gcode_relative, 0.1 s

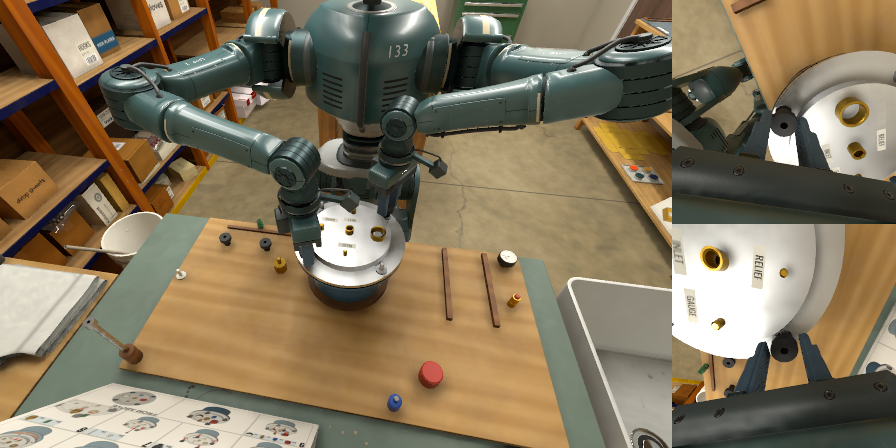R 412 -72 188, 0 0 -100, 92 38 0, 37. L 265 79 191, 0 0 -100, 84 -54 0, 29. Base. Camera 774 51 676, -67 -12 -74, -16 99 -1

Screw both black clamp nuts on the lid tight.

T1 G91 G1 X0.0 Y0.0 Z0.0 A0.0 B0.0 C12.1 S36.6
T2 G91 G1 X0.0 Y0.0 Z0.0 A0.2 B0.0 C-11.9 S24.0
